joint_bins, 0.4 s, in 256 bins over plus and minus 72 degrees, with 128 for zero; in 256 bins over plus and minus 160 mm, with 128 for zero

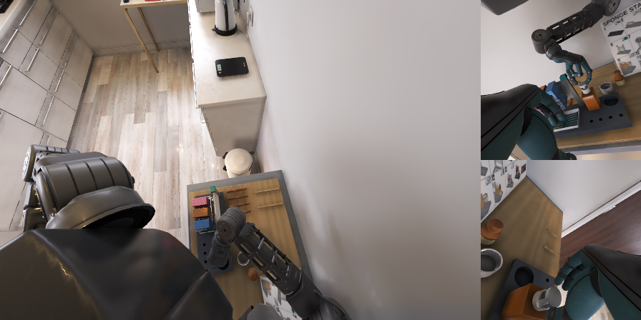R joints 34 10 -94 110 74 -101 -122, 78 39 170, -19 23 -95, -76 -65 0, 34, tips 15 22 124, 24 71 125, 7 71 126, -10 40 66. L joints -41 56 -108 121 -102 -98 112, -149 163 243, 19 -9 -98, -97 11 -20, 52, tips 15 -13 125, 23 -81 126, 7 -80 125, -10 -40 66. Torso joints 708. Base. Camera 197 45 888, 25 30 -92, 77 -64 0

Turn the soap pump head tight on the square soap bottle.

127 130 129 128 127 131 130 28 128 130 128 128 124 128 128 122 128 128 128 128 128 128 128 128 128 128 128 139 128 128 128 128 128 128 128 128 128 128 128 128 128 128 128 128
